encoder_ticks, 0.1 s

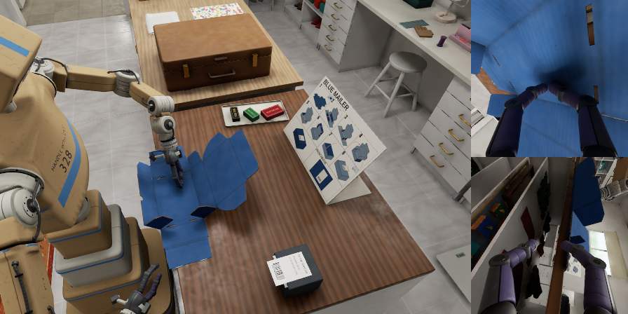R joints 12 63 -96 76 57 44 58, 272 -316 824, 59 79 -17, 5 18 98, 40, tips 0 -29 146, 0 28 146. L joints 65 15 -77 82 -59 -11 39, 409 -18 879, 7 -56 -82, 27 81 -53, 1, tips 0 7 144, 0 -11 147. Torso joints 536. Base. Camera 395 -787 1865, 19 64 -75, 96 -28 1
2183,2767,956,2916,2696,2544,2706,40,0,-29,146,0,28,146,2788,2219,1176,2983,1378,1920,2497,1,0,7,144,0,-11,147,536,0,0,2048

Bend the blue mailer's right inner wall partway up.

2175,2701,994,2825,2714,2550,2717,40,0,-29,146,0,28,146,2777,2215,1166,2971,1386,1917,2484,32,0,39,152,0,-11,147,536,0,0,2048
